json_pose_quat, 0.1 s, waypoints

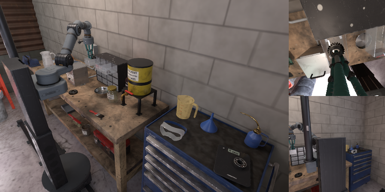R 578 323 303, 1 1 -100, 51 -86 0, 19. Base. Camera -245 -1200 841, 63 58 -51, 69 -72 4
{"arm": {"position": [0.578, 0.323, 0.303], "rotation": [0.002, -0.964, -0.266, -0.003], "gripper": 0.019}, "base": [0.000, 0.000, 0.000]}

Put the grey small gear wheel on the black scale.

{"arm": {"position": [0.570, 0.302, 0.333], "rotation": [0.003, -0.965, -0.262, -0.003], "gripper": 0.012}}
